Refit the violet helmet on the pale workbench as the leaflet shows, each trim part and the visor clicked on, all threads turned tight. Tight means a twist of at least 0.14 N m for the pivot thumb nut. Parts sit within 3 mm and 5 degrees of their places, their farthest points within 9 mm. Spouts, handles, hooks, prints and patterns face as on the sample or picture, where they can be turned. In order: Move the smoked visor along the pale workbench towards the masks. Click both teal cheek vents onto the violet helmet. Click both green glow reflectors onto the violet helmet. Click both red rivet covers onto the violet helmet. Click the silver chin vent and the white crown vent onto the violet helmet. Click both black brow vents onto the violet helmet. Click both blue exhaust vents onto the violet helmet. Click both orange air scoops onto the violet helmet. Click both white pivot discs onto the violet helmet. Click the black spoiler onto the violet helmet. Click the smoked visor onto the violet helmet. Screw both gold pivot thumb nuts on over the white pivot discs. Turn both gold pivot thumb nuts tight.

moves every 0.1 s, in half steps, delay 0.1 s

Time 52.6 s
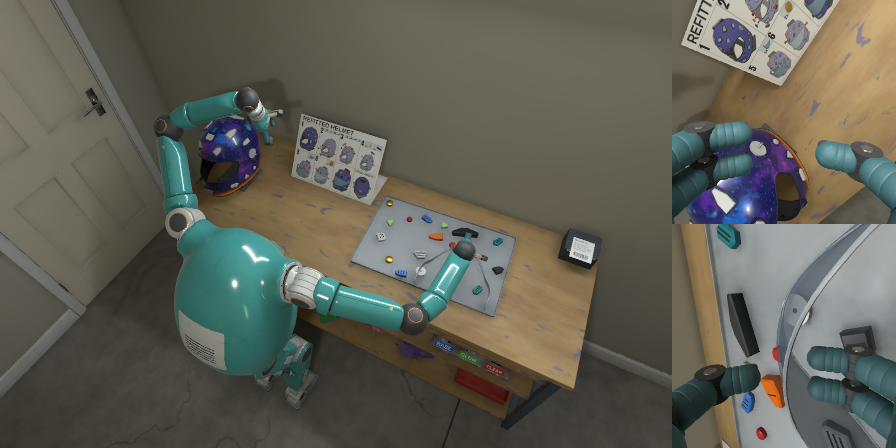C551 R603827473526580555468560427030t500476629i512523631m488523630e539783384 L425746557513591540507539408041t500530629i512471631m488471631e346715530

Rt500503500i500496500m500496500
Rt500504500i500495500
Rt500504500i500495500m500496500
Rt500503500i500495500m500496500
Rt500503500i500495500m500496500
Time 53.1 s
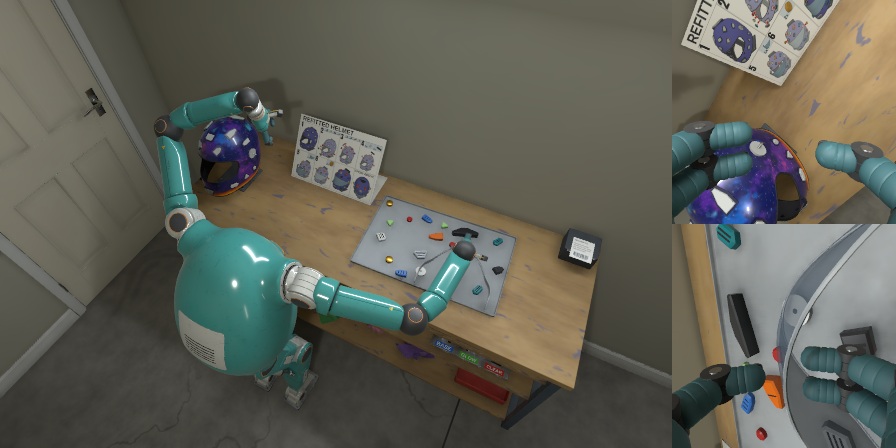C551 R603827473526580555468560427023t500479629i512519631m488519630e539783384 L425746557513591540507539408041t500530629i512471631m488471631e346715530

Rt500503500i500495500m500496501
Rt500503500i500495500m500496501
Rt500504500i500495500m500495500
R501500502t500504500i500495500m500495500
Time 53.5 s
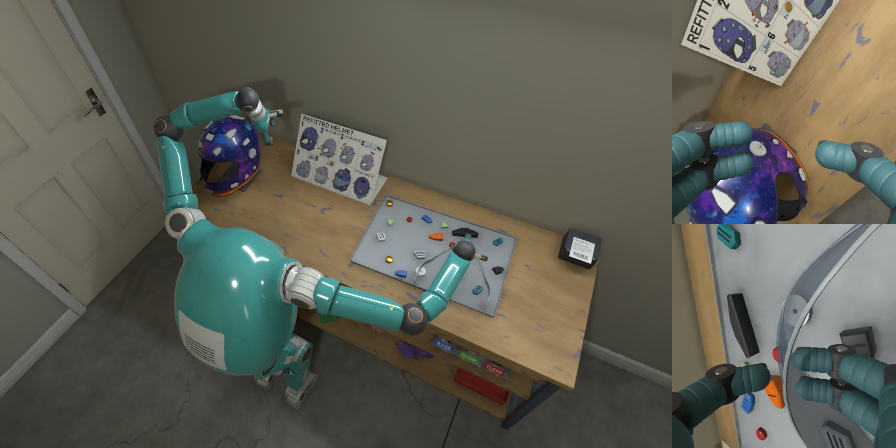C551 R603827473526580555468560427015t500482630i512514631m488516631e539783384 L425746557513591540507539408041t500530629i512471631m488471631e346715530

Rt500504500i500495500m500495500
Rt500504500i500495500m500495500
Rt500504500i500495500m500495500
Rt500504500i500499500m500495500
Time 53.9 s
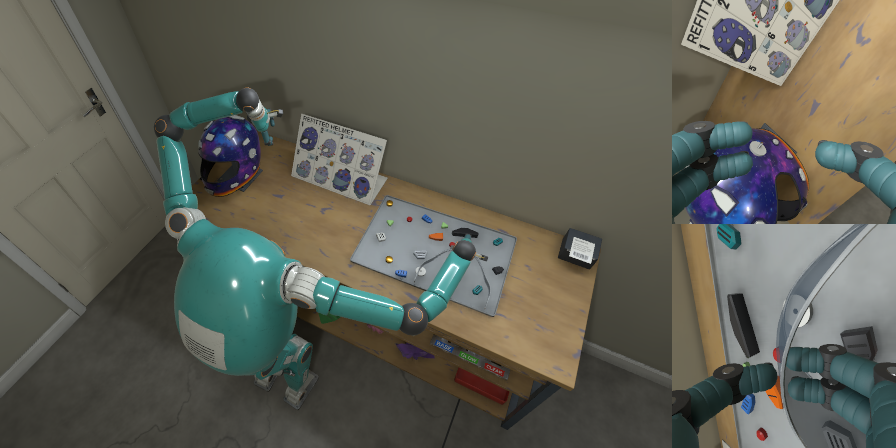C551 R603827473526580555468560427004t500487630i512508631m488509631e539783385 L425746557513591540507539408041t500530629i512471631m488471631e346715530

Rt500505500m500496500
Rt500507495i500493495m500494496
Rt500514488i500486490m500488491
Rt500520482i500481486m500482486
Rt500519483i500482487m500483488
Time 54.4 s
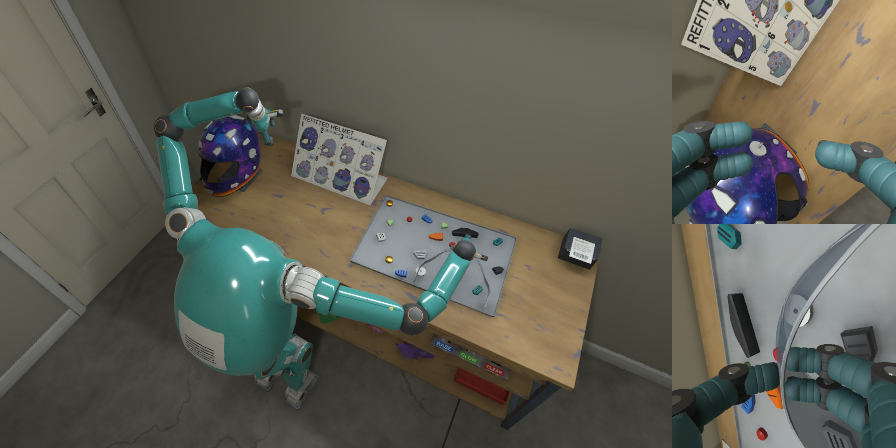C551 R603827473526580555468560427000t500490630i512507631m488507630e539783385 L425746557513591540507539408041t500530629i512471631m488471631e346715530

Rt500520483i500480487m500482488
hold
hold
R500498500
R500494500
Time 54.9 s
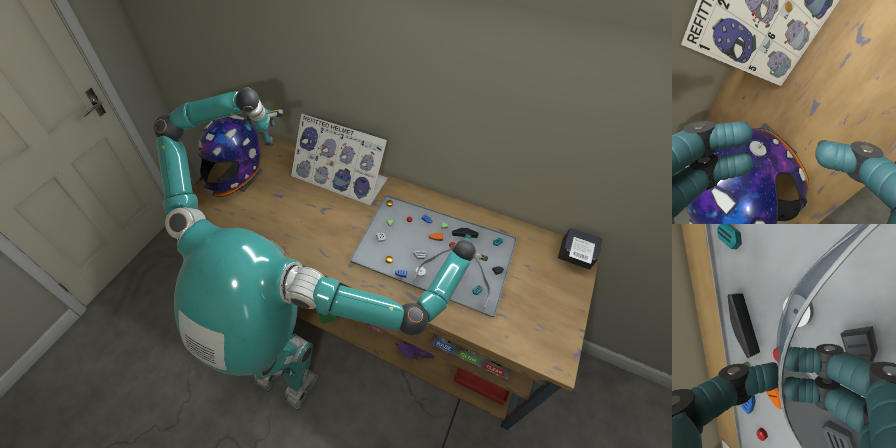C551 R603827473526580555468561427000t500490630i512507631m488506631e539783385 L425746557513591540507539408041t500530629i512471631m488471631e346715530

R500490500
R500484500
R500478500
R500472500
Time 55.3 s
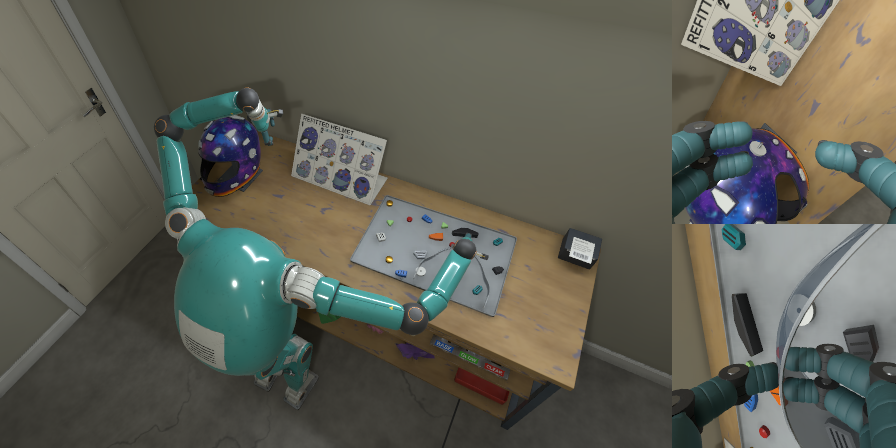C551 R603824473526580555468561427000t500490630i512507631m488506631e539782385 L425746557513591540507539408041t500530629i512471631m488471631e346715530

R500464500
R500460500
R499464498
R499472498
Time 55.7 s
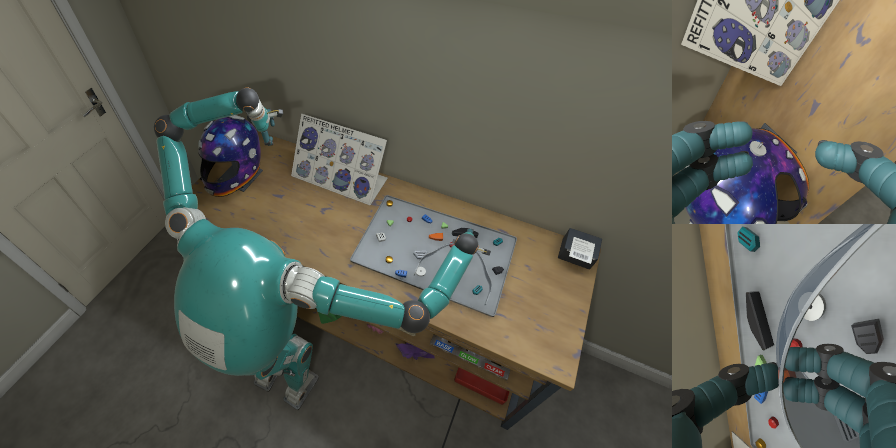C551 R603817473526580555468561427000t500490630i512507631m488506631e540778384 L425746557513591540507539408041t500530629i512471631m488471631e346715530

R500484500
hold
hold
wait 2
R480494509497494499500
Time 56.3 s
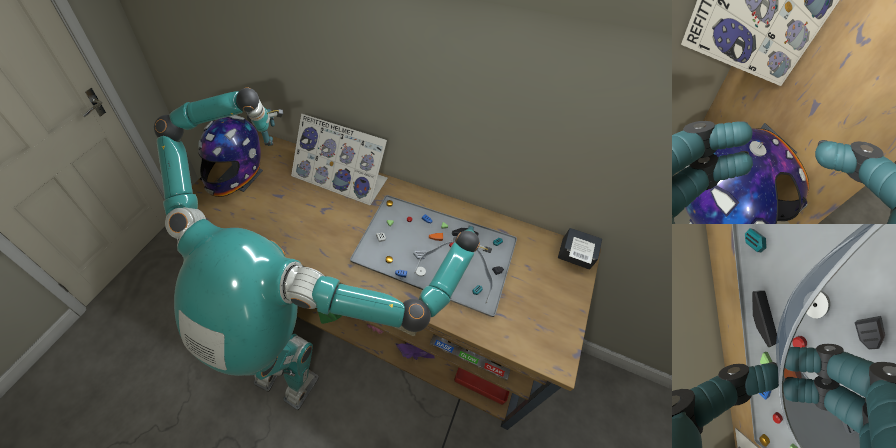C551 R603814473526580555468561427000t500490630i512507631m488506631e540776384 L425746557513591540507539408041t500530629i512471631m488471631e346715530

R457490518494488500500
R432492530492480501500
R411496538492474502500
R398500543492470502500
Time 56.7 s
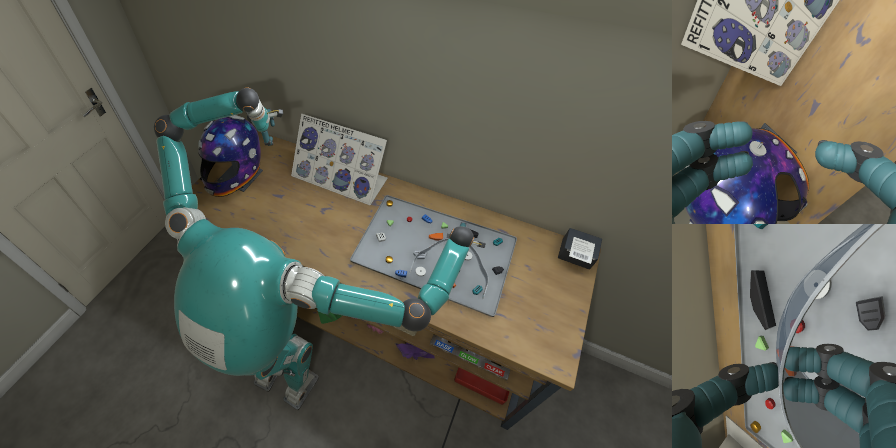C551 R597812476523581554473559424000t500490630i512507631m488506631e540774384 L425746557512591540507539408041t500530629i512471631m488471631e346715530

R392502544492466502500e504506513
R390502543492466502500e504514518
R390504543495466504500
R392498543497466503500
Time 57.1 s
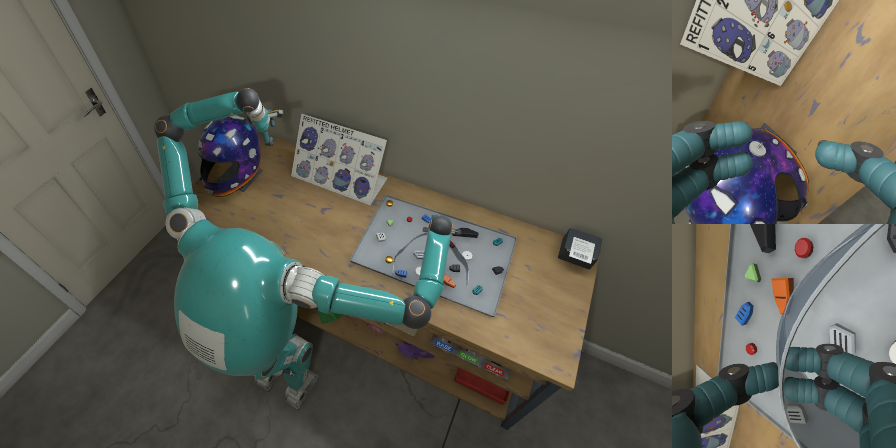C551 R574813485509585553491553416000t500490630i512507631m488506631e541775387 L425747557512591540507539408041t500530629i512471631m488471631e346716530

R389506541495464504500
R391500541497464503500
R391500541499466503500
R391500541499466504500
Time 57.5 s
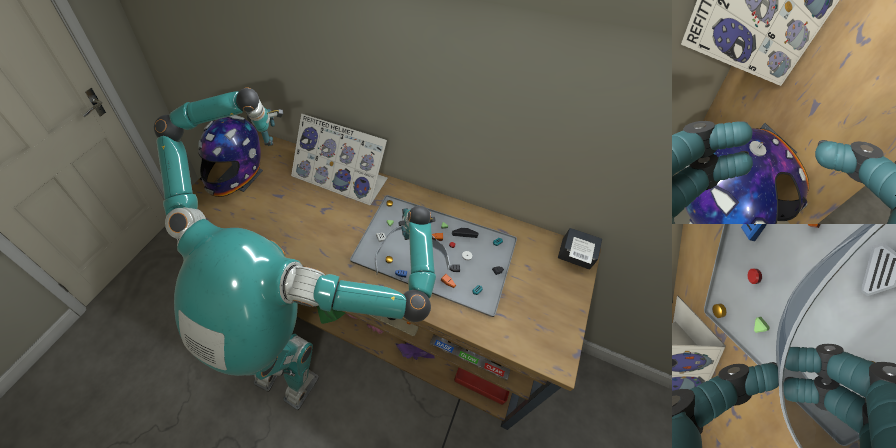C551 R547814496493586550515550415000t500490630i512507631m488506631e542779394 L425746557512591540507539408041t500530629i512471631m488471631e346715530

R391500539499466504500
R391500539501466504500
R391498539504464505500
R390498537504464505500
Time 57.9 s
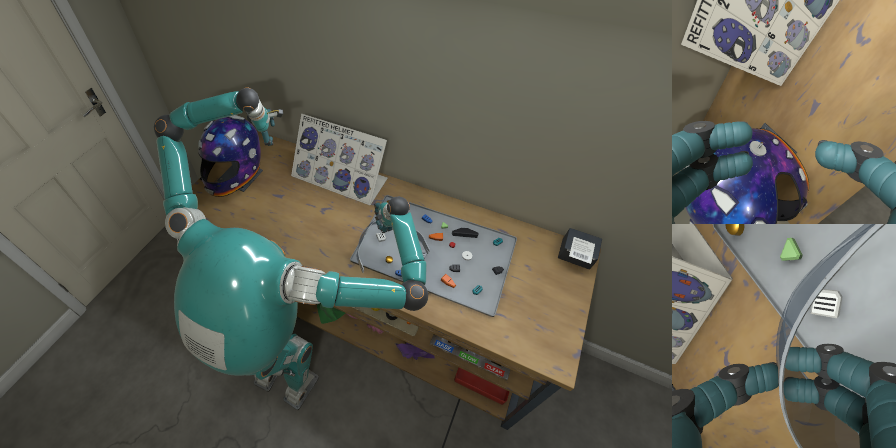C551 R522814505478586546535551421000t500490630i512507631m488506631e542784406 L425746557512591540507539408041t500530629i512471631m488471631e346715530

R390498537506466505500
R390498537506466505500
R390498537506466506500
R388498537509464508500
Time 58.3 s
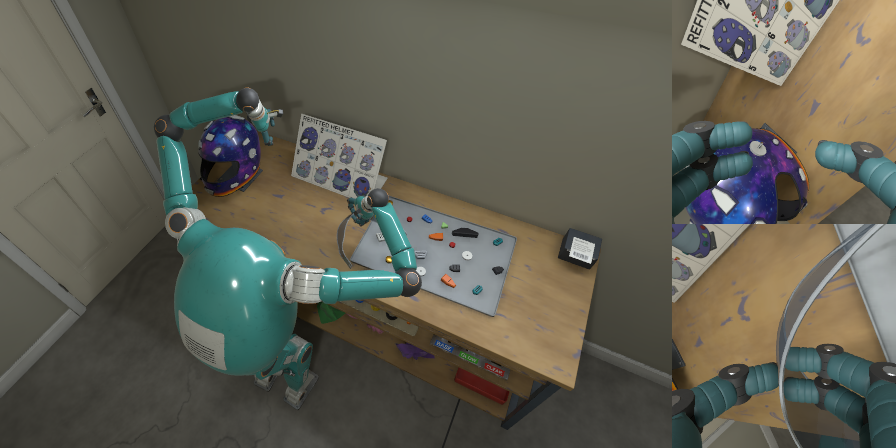C551 R497814513464584541553555435000t500490630i512507631m488506631e539790422 L425746557512591540507539408041t500530629i512471631m488471631e346715530

R391500534509466508500e467534575
R399502532509468508500
R412506528508472506500
R433508521508480504500
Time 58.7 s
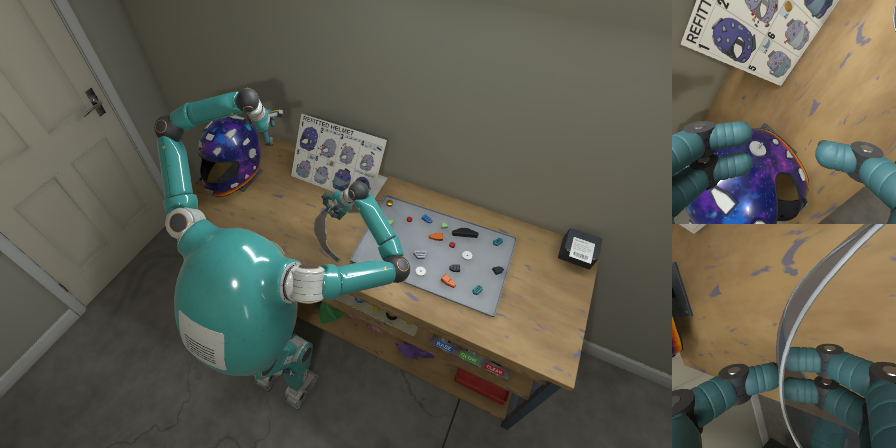C551 R473814520449579534564561454000t500490630i512507631m488506631e532797438 L425747557512591540507539408041t500530629i512471631m488471631e346716530

R454516514506488505500
R477512507503494503500
hold
hold
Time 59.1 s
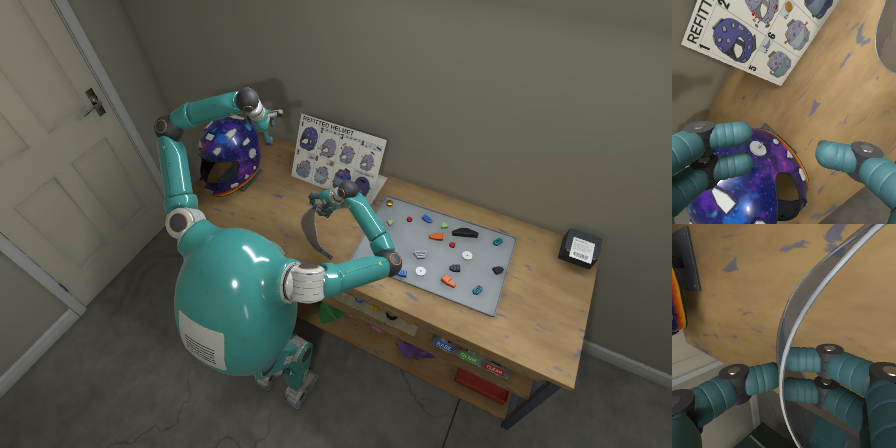C551 R462816524444576531567565464000t500490630i512507631m488505631e528801445 L425746557513591540507539408041t500530629i512471631m488471631e346715530

hold
hold
R499514498501500497500
R497530499501500496500
R497536499499500496500
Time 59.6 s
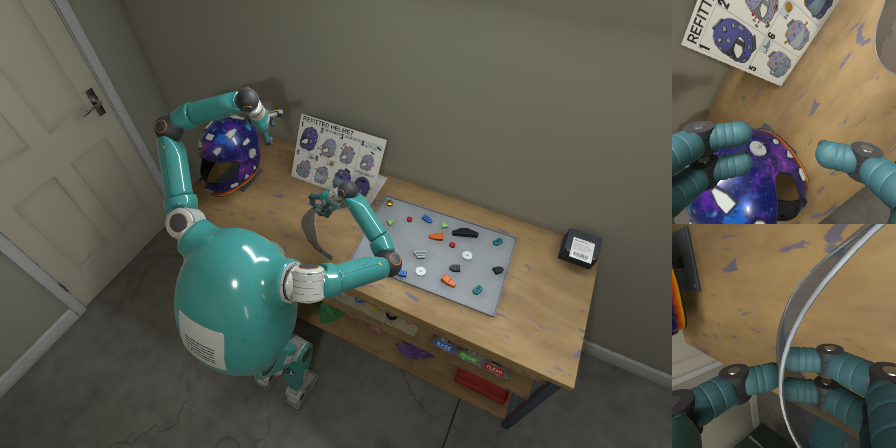C551 R462818524444577532568564464000t500490630i512507631m488505631e528801444 L425746557513591540507539408041t500530629i512471631m488471631e346715530

R497534499499500496500
R497528499
R497522499
R500518500
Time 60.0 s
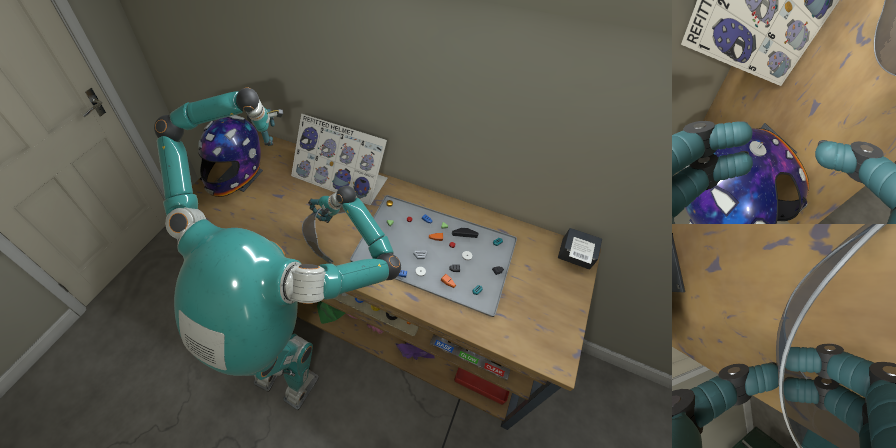C551 R462825523446578531569562464000t500490630i512507631m488505631e527804443 L425746557513591540507539408041t500530629i512471631m488471631e346715530

R500516500
R500512500
R500510500
hold
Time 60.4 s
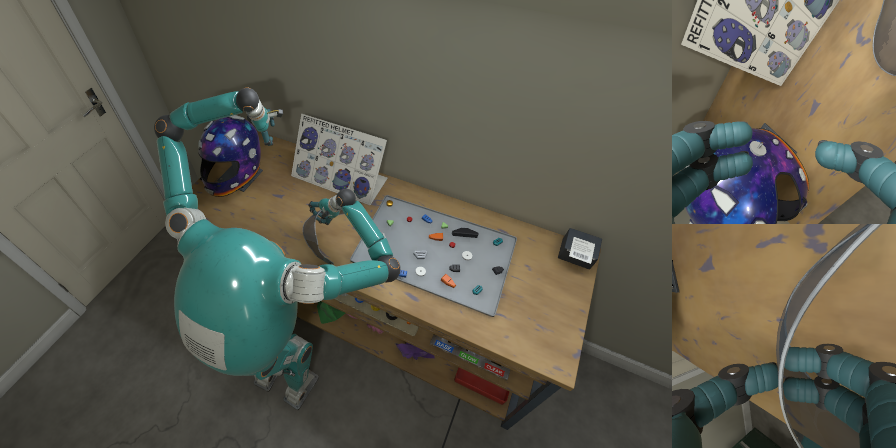C551 R461828523446578532569562464000t500490630i512506631m488506631e526805442 L425746557513591540507539408041t500530629i512471631m488471631e346715530

hold
Rt500517487i500485490m500487491
R502506499t500506496i500494497m500495497
Rt500499500i500501500m500501500
Rt500498500i500502500m500502500
Rt500497500i500504500m500504500
